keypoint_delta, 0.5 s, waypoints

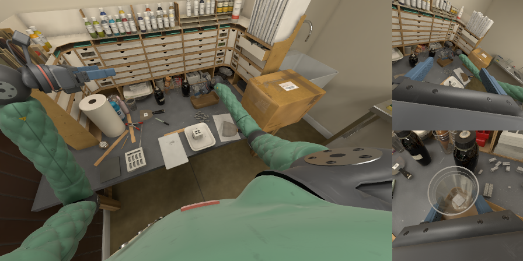R 15 684 906, -65 68 35, 48 0 88, 64. L -303 223 407, 60 26 76, 80 -22 -56, 110. Camera 799, 0 80 60, 100 0 0

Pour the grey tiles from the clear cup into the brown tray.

R505502506484477497493514475 L500500500501500500501500500
